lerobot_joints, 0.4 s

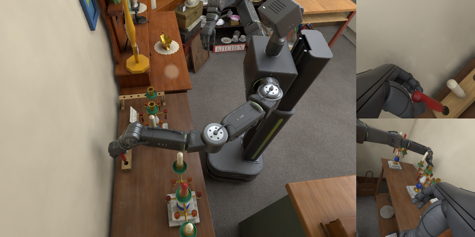R joints 139 70 -107 132 133 -57 6, 325 -121 332, -18 21 -96, 51 86 9, 50, tips 13 8 105, 20 71 106, 5 70 105, -9 34 55, -18 33 50. L joints 85 50 -81 51 77 -56 11, 683 453 145, 0 0 -100, -99 -15 0, 14, tips 13 -25 104, 20 -51 105, 6 -51 105, -8 -34 51, -18 -33 46. Torso joints 629. Base. Camera 376 803 951, 7 -58 -81, -99 -13 0
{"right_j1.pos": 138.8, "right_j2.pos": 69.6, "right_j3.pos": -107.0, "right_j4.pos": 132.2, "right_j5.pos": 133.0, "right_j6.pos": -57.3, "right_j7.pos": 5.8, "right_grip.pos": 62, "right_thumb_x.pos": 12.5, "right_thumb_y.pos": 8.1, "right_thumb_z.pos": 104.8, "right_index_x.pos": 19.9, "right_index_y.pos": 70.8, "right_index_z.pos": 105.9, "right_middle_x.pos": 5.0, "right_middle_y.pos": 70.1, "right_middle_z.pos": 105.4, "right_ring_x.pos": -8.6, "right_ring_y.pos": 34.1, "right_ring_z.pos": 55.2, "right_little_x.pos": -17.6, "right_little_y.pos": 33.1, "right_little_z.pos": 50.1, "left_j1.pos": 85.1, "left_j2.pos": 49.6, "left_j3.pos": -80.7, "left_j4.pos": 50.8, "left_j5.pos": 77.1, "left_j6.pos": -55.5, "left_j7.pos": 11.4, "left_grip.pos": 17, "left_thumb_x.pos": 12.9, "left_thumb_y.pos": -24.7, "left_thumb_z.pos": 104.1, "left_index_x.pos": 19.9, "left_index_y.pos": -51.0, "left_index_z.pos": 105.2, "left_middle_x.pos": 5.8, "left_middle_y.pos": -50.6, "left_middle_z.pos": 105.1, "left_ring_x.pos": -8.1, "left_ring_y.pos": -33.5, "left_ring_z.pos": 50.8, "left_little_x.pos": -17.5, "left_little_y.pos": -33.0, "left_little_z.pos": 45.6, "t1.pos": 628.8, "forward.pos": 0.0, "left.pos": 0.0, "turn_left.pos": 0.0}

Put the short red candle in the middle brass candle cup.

{"right_j1.pos": 138.7, "right_j2.pos": 69.7, "right_j3.pos": -107.2, "right_j4.pos": 132.4, "right_j5.pos": 132.7, "right_j6.pos": -57.0, "right_j7.pos": 5.8, "right_grip.pos": 62, "right_thumb_x.pos": 12.6, "right_thumb_y.pos": 7.4, "right_thumb_z.pos": 104.8, "right_index_x.pos": 19.8, "right_index_y.pos": 70.2, "right_index_z.pos": 105.9, "right_middle_x.pos": 4.9, "right_middle_y.pos": 69.8, "right_middle_z.pos": 105.4, "right_ring_x.pos": -8.7, "right_ring_y.pos": 34.1, "right_ring_z.pos": 55.2, "right_little_x.pos": -17.7, "right_little_y.pos": 33.2, "right_little_z.pos": 49.8, "left_j1.pos": 96.1, "left_j2.pos": 45.5, "left_j3.pos": -77.9, "left_j4.pos": 44.3, "left_j5.pos": 81.7, "left_j6.pos": -67.2, "left_j7.pos": -1.9, "left_grip.pos": 0, "left_thumb_x.pos": 13.6, "left_thumb_y.pos": -35.4, "left_thumb_z.pos": 100.7, "left_index_x.pos": 19.0, "left_index_y.pos": -45.9, "left_index_z.pos": 103.5, "left_middle_x.pos": 5.4, "left_middle_y.pos": -44.9, "left_middle_z.pos": 102.9, "left_ring_x.pos": -8.1, "left_ring_y.pos": -34.0, "left_ring_z.pos": 48.6, "left_little_x.pos": -17.6, "left_little_y.pos": -34.0, "left_little_z.pos": 43.8, "t1.pos": 630.7, "forward.pos": -0.1, "left.pos": 0.0, "turn_left.pos": 0.0}
